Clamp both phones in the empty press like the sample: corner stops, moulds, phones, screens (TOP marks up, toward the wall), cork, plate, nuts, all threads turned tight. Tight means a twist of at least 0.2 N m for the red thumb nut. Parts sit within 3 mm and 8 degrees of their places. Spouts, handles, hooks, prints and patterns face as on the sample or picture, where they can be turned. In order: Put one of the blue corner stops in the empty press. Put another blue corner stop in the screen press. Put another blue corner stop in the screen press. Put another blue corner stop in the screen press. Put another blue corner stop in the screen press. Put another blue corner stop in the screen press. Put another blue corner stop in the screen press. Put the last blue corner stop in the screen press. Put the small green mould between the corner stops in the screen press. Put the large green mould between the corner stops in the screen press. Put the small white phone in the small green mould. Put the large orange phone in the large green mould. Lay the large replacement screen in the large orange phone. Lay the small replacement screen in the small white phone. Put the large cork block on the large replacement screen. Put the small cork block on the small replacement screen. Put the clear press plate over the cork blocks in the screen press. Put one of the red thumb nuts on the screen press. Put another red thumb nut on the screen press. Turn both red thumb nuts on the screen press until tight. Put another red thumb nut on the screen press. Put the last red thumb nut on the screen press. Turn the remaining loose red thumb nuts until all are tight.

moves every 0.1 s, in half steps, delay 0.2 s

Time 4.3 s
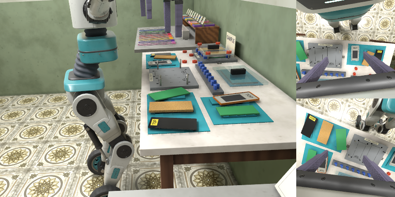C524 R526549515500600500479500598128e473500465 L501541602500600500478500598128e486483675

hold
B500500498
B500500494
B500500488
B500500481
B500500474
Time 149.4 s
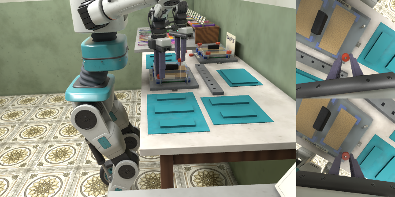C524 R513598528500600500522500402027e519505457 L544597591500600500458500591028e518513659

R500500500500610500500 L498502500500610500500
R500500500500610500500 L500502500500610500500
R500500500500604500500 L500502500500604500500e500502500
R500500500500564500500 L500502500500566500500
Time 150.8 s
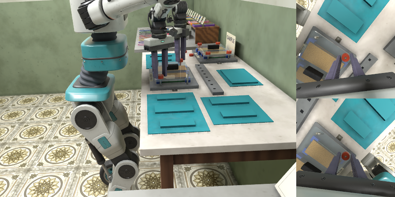C524 R513598528500600500415500447039e519504458 L544598591500600500571500570038e518514660

R500500500500430500500e500496502 L500498500500430500500
R502500500500400500500 L500500500500400500500
R502500500500392500500 L500500500500390500500
R500500500500390500500 L500500500500390500500e500492498
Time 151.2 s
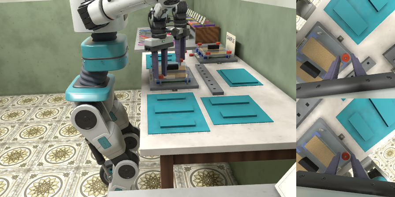C524 R513598528500600500438500422039e519504458 L544598591500600500544500590038e518514659

R500500500500388500500 L500500500500390500500
R500500500500388500500e500500500 L500500500500390500500
R500500500500390500500 L500500500500388500500
R500500500500390500500 L500500500500388500500e500492498
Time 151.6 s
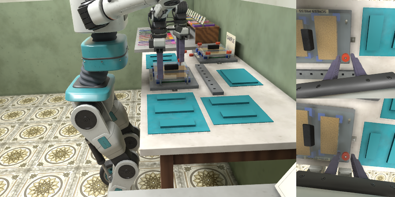C524 R513598528500600500526500404039e519505458 L543598591500600501454499589038e518513659

R500500500500390500500 L500500500498390500500
R500500500500390500500e500500498 L500500500498390500500
R498500500500390502500 L500502500500390500500
R500500500500390502500 L500500500500390500500
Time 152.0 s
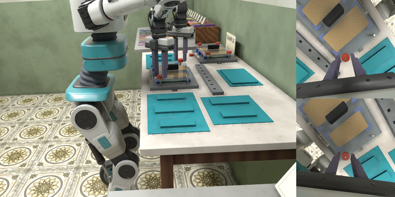C524 R513598528500600500584500445039e519506457 L544598591500600500406500535038e518512659

R500500500500390500500e498500498 L500500500500390500500e500492498
R500500500500388500500 L500500500500390500500
R500500500500388500500 L500500500500388500500
R500500500500390500500e500500498 L500500500500388500500e500492498
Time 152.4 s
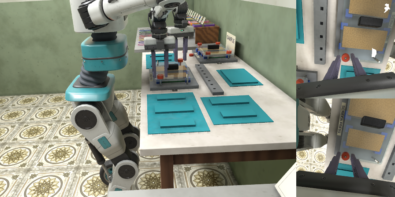C524 R513598528500600500597500525039e519506457 L543598591500600500411500455038e518510658

R500500500500390500500 L500500500500390500500
R500500500500390500500 L500500500500390500500
R500502500500390502500e500502500 L500500500500390500500
R500500500500388500500 L500500500500390500500e498488498
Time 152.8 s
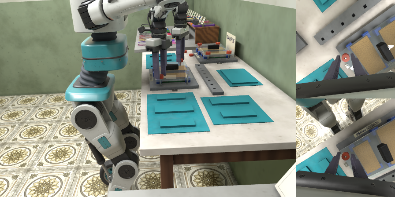C524 R513598528500600500547500588039e519507457 L543598591500600500474500404038e518509658

R500500500500388500500 L500500500500390500500
R500500500500390500500 L500498500500390500500
R500500500500390500500e500500500 L500500500500388500500
R500500500500390500500 L500500500500388500500
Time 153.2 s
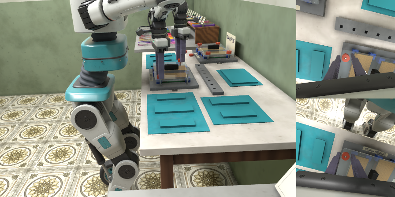C524 R513598528500600500456500590039e519508456 L543598591500600499562499421038e518508658

R500500500500390500500 L500500500500390500500e501488492
R502500500500414500500 L500500500502414500500
R500500500500458500500 L500500500500458500500
L500500500500490500500
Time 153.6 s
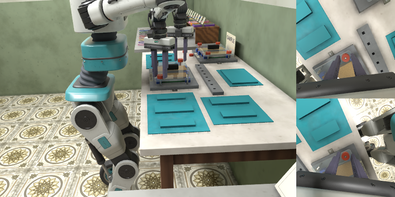C524 R513598528500600500406500535039e519508456 L544598591500600500599500487038e518505657

hold
R500500500500500500486 L500500500500502500486
hold
L500500500500500500500
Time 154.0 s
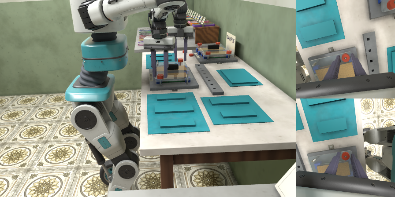C524 R513598528500600500405500530039e519508456 L544598591500600500600500491038e518505657

hold
R500500500500500500496
hold
R500500500500526500500 L500500500500524500494
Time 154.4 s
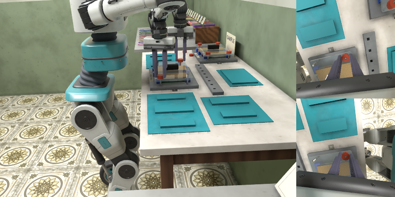C524 R513598528500600500405500530027e519508456 L543598591500600500600500491028e518505657

R500500500500570500500e500492504 L500500500500570500500
R500500500500600500500 L500500500500600500500
R500500500498608500500 L500500500500608500500
R500500500498610500500 L500500500500610500500
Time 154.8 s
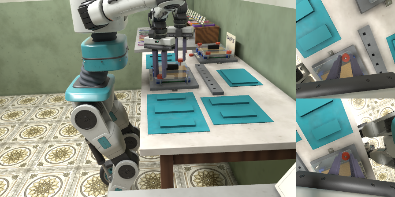C524 R513598528500600500427499568027e519507456 L543598591500600500586500449028e518507658

R500500500500612500500e502496504 L500500500500612500500e500504496
R500500500498610500500 L500500500500610500500
R500500500498610500500 L500500500500610500500
R500500500500610500500e500496504 L500500500500610500500
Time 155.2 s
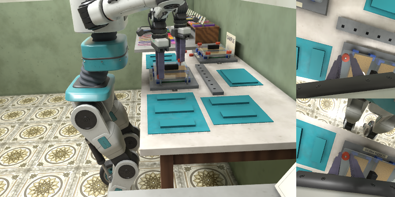C524 R513598528500600500511500599027e519507457 L543598591500600499511499401028e518508658

R500500500500610500500 L500500500500612500500
R500500500500612500500 L500500500500612500500e502502496
R500500500500612500500 L500500500500610500500
R500500500500610500500 L500500500500610500500
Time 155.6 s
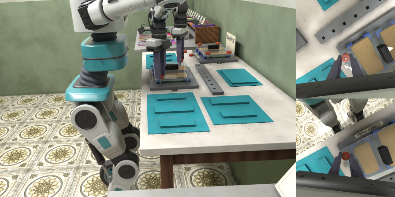C524 R513598528500600500575500566027e519507457 L543598591500600500441499419028e518510659

R500500500500610500500e500494504 L500500500500610500500
R500500500500610500500 L500500500500610500500
R500500500500612500500 L500500500500610500500e500500500
R500500500500612500500 L500500500500612500500
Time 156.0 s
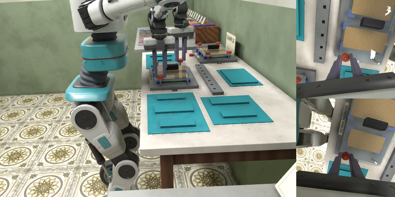C524 R513598528500600500598500479027e519506457 L543598591499600500400499499028e518512659

R500500500500610500500e500496502 L500500500500612500500
R500500500500610500500 L500500500500610500500
R500500500500610500500 L500500500500610500500
R500500500500612500500e500496502 L500500500500610500500e500500500
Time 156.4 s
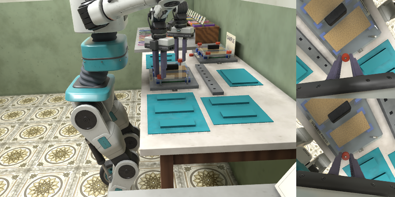C524 R513598528500600500551500414027e519506457 L543598591500600500432500573028e518512659

R500500500500612500500 L500500500500610500500
R500500500500610500500 L500500500500612500500
R500500500500610500500e500494502 L500500500500612500500
R500500500500610500500 L500500500500610500500
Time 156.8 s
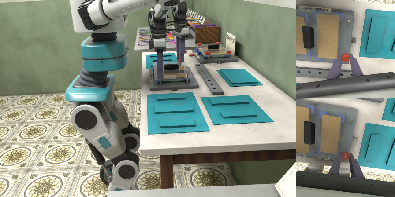C524 R513598528500600500480500402027e519506457 L543598591500600500498500600028e518513659

R500500500500610500500 L500500500500610500500e500500500
R500500500500586500500 L500500500500586500500
R500500500500542500500 L500500500500542500500
hold
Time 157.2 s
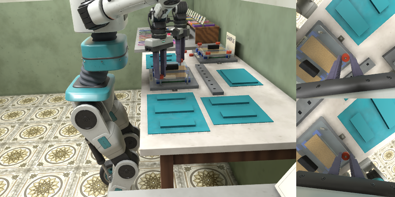C524 R513598528500600500416500445027e519505458 L543598591500600500570500571028e518514659

hold
R500500500500500500512 L500500500500500500510
hold
hold
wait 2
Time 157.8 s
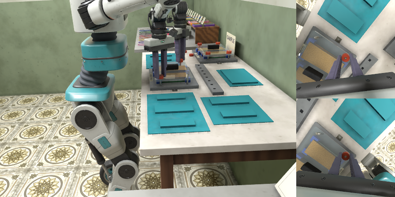C524 R513598528500600500415500447027e519505458 L543598591500600500571500570038e518514659

hold
R500500500500492500500 L500500500500492500500
R500500500500454500500 L500500500500454500500
R500500500500412500500e500498502 L500500500500412500500
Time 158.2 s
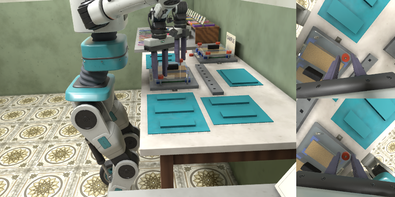C524 R513598528500600500416500446039e519505458 L543598591500600500571500571038e518514659

R500500500500394500500 L500500500500394500500
R500500500500390500500 L500500500500390500500e500492498
R500500500500390500500 L500500500500388500500
R500500500500390500500 L500500500500390500500
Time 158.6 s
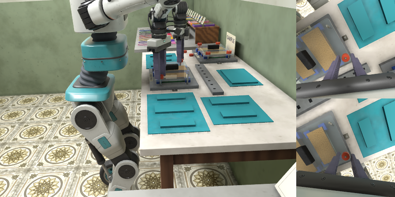C524 R513598528500600500475500403039e519505458 L543598591500600500504500600038e518513659

R500500500500390500500e500500498 L500502500500390500500e500494498
R500500500500388500500 L500500500500390500500
R500500500500388500500 L500498498500390500500
R500500500500390500500e498498496 L500500498498388500500
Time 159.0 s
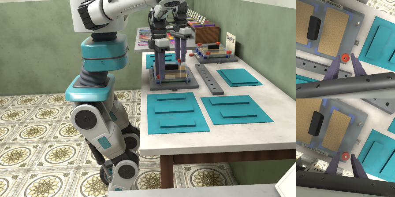C524 R513598528500600500545500411039e519506458 L543598591500600501436499577038e518512659

R500500500500390500500 L500500500498388500500e498492500
R500500500500390502500 L500500502500390500500
R500500500500390502500 L500500500500390500500
R502500500500390500500 L500502498500390500500
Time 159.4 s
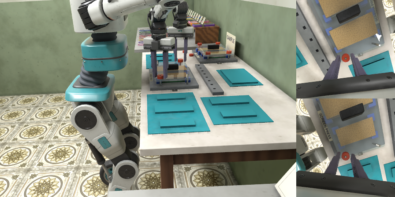C524 R513598528500600500596500474039e519506458 L544598591500600500400500505038e518511659

R500500500500388500500e500500500 L500500500500390500500e498492500
R500500500500388500500 L500500500500390500500
R500500500500390500500 L500498500500390500500
R500500500500390500500e500500500 L500500500500388500500
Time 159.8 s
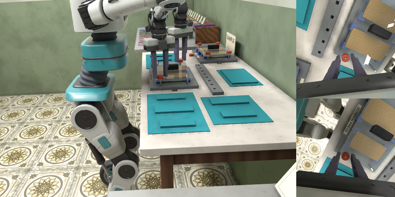C524 R513598528500600500578500562039e519507457 L544598591500600499437499422038e518510659

R500500500500390500500 L500500500500388500500
R500500500500390500500 L500500500500390500500e501490494
R500500500500390500500 L500500500500390500500
R500500500500390500500e500500502 L500500500500390500500
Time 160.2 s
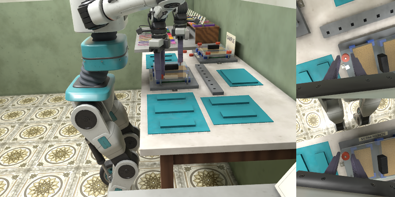C524 R513598528500600500517500598039e519507457 L544598591500600499505499400038e518509658

R500500500498388500500 L500500502500390500500
R500500500498388500500 L500500500500390500500
R500500500500390500500e500500500 L500500500500390500500e501488492
R502500500500398500500 L500500500500396500500
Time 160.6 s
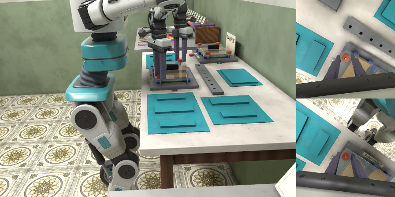C524 R513598528500600500438500579039e519508457 L544598591500600499577499436038e518508658

R500500500500436500500 L500500500500434500500
R500500500500476500500
hold
R500500500500500500485 L498500500500500502486
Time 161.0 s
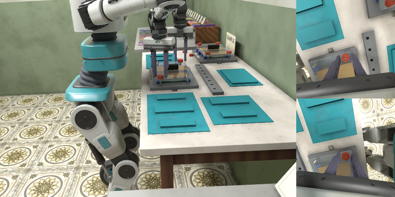C524 R513598528500600500405500531039e519508457 L544598591501600500600499491038e518506657

hold
hold
hold
hold
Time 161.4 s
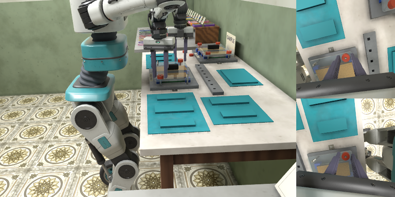C524 R513598528500600500405500530033e519508457 L543598591500600500600500491038e518506657

L500500500
R500500500500508500495 L500500500500508500500
R500500500500548500500 L500500500500546500494
R500500500500588500500e500496502 L500500500500588500500
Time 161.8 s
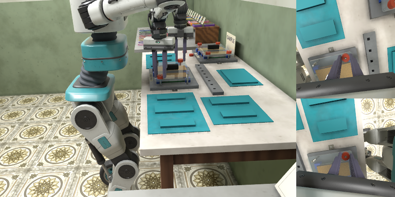C524 R513598528500600500405500531028e519508457 L543598591500600500600500490028e518506657

R500500500500606500500 L500500500500606500500
R500500500500610500500 L500500500500610500500e500502502
R500500500500610500500 L500500500500612500500
R500500500500610500500e500494502 L500500500500612500500
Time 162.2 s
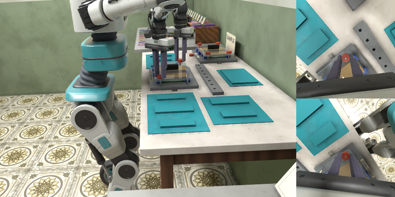C524 R513598528500600500451500587028e519508457 L543598591500600500567500425028e518508658

R500500500500612500500 L500500500500610500500
R500500500500612500500 L500500500500610500500
R500500500500610500500e500498502 L500500500500610500500e500504500
R500500500500610500500 L500500500500610500500
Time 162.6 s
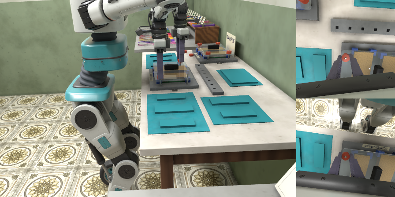C524 R513598528500600500522500598028e519507457 L543598591500600500500500400028e518510658

R500500500500610500500 L500500500500610500500
R500500500500610500500e500494502 L500500500500612500500
R500500500500612500500 L500500500500612500500
R500500500500612500500 L500500500500610500500e500500500
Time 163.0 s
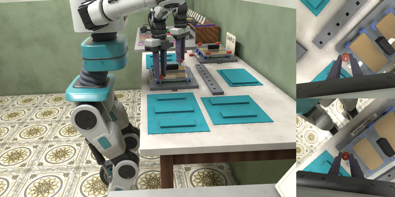C524 R513598528500600500587500550028e519507457 L543598591500600500426500433028e518511659

R500500500500610500500 L500500500500610500500
R500500500500610500500 L500500500500610500500
R500500500500610500500e500496502 L500500500500610500500
R500500500500610500500 L500500500500612500500
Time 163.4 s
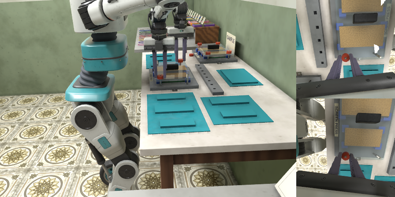C524 R513598528500600500595500469028e519507457 L543598591500600500400500509028e518512659

R500500500500612500500 L500500500500612500500e500500500
R500500500500612500500 L500500500500610500500
R500500500500610500500e500494504 L500500500500610500500
R500500500500610500500 L500500500500610500500
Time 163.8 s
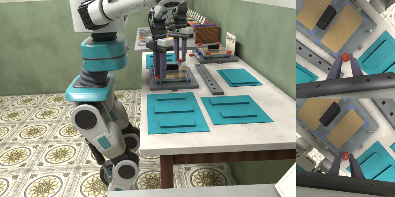C524 R513598528500600500541500409028e519506457 L544598591500600500440500580028e518513659

R500500500500610500500 L500500500500610500500
R500500500500612500500e502496504 L500500500500612500500e498500498
R500500500500612500500 L500500500500612500500
R500500500500604500500 L500500500500604500500
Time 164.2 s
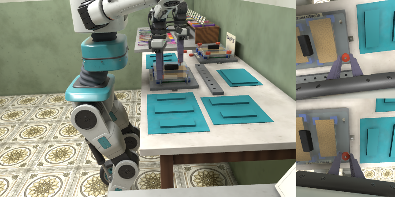C524 R513598528500600500461500408028e519505457 L544598591500600500519500598028e518514659

R500500500500566500500 L500500500500564500500
L500500500500524500500
hold
hold
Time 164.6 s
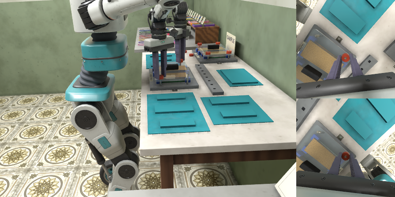C524 R513598528500600501416500446028e519506457 L544598591500600500570500572028e518514660

R500500500500502500511 L500500500500502500511
hold
hold
hold
L500500500500502500500
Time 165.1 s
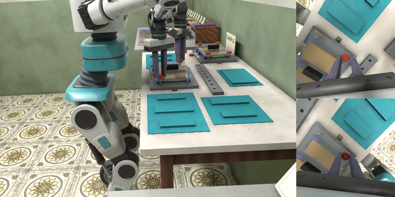C524 R513598528500600500416500446034e519506457 L544598591500600500570500571039e518514660

hold
R500498500 L500498500
R500482500 L500482500
R500464498500498500500 L500464502500496500500
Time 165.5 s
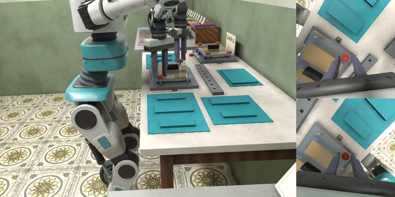C524 R513598528500600500415500447039e519506457 L543598591500600500571500570039e518514660

R505454493500482500503 L505454513500480500500
R510454483498462500500 L511456529500460500500
R516470470498432500500e474492465 L518472549500430500500e472482529
R523490458500406502500e469508454 L522492565500404500500e470490535
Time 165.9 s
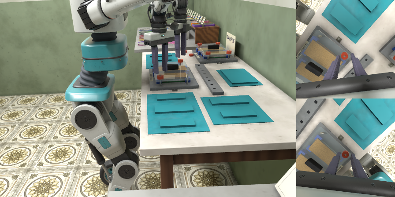C524 R515588525501600500428500430042e515502454 L545589595501600500554500584039e515511662

R526500451500394502500e470518452 L525500574500394500500e463500538
R526502451500392500500e467520454 L525500576500392500500e468504534
R524502453500390500500e467520458 L525500576500392502500e470502531
R526500451500390500500e468518464 L525500574500392500500
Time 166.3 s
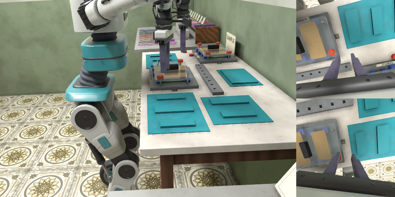C524 R520588515500600501498501400042e508504444 L551588611500600500477500597039e508510670

R528500451500390498500 L527500574502392500500
R526500451500390498500 L525502574502392500500
R526500453498390500500 L525502574500392500500
R526500453498390500500e473512477 L525500574500392500500
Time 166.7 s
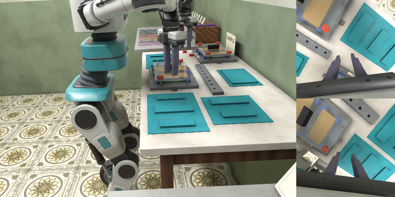C524 R525588506500600501565501424042e501509435 L556588625500600500419500558039e502511676

R526500453500392500500e469506476 L527500574500392500500
R526500451500392500500 L527500574502392500500
R526500451500390500500 L525502574502392500500e489498507
R526500453498390500500 L525508574502392498500e491498505
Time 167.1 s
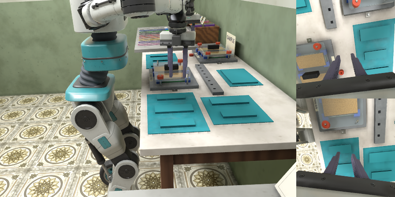C524 R531588495500600501600500495042e494512430 L562588641499600500402499480039e498512679

R526500453498390500500 L527526574502392498500e496506503
R526500451500390500500 L525550574500392500500
R526500451500390500500 L526568570500396500500
R526500453500390500500 L523572563502406498500
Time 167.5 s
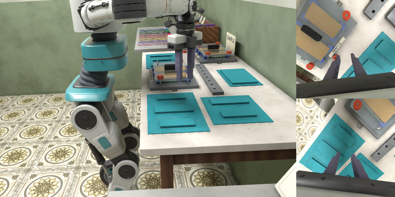C524 R536588484500600500572500570042e489514426 L567594657499600499448499415039e497514680

R528502453500390500500e489502495 L517550544502436498500
R524508454498396500500 L509526523500466498500
R519516462498416498500 L503508508500486498500
R513522473500442500500 L500502502
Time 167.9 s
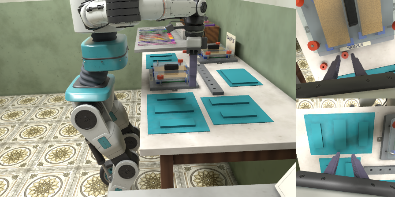C524 R542589473500600500491500600042e486516425 L571606668500600499497499400039e500518679

R508516487500470500500
hold
hold
hold
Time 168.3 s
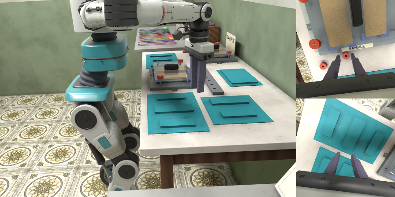C524 R544592470500600500472500596042e485517424 L571606668500600499498499400039e499518679

L500506498
L500512496
L500518498
L500522500
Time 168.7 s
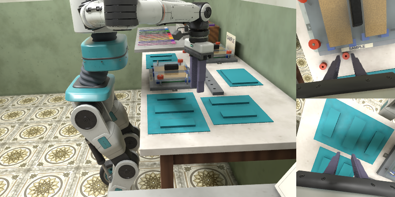C524 R543592470500600500472500596042e485517424 L571607667500600499497499400039e500519679

L500520500
L500516500
hold
hold
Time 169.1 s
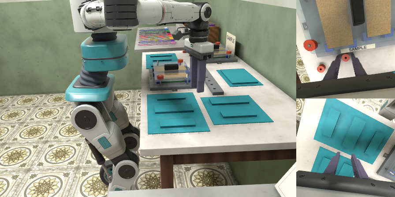C524 R543592470500600500472500596042e485517424 L571611667500600499497499400039e500520678

hold
L500500500500500500485
hold
hold
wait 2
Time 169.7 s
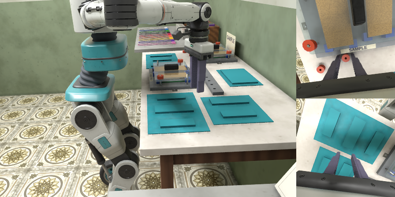C524 R543592470500600500472500596042e485517424 L571611667500600499497499400035e500521678

hold
L500492498
L500478498500500500494
L500454496500502500500
L497428492e492466503
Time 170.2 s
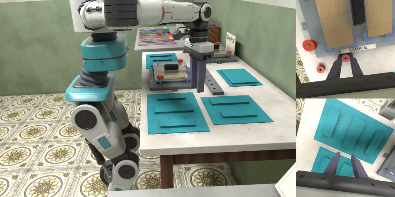C524 R543592470500600500472500596042e485517424 L571610667500600499497499400028e500520679

L493414473500508500500e490462503
R500500500 L489416444500516502500
L485438422502524502500
L483464405500528502500
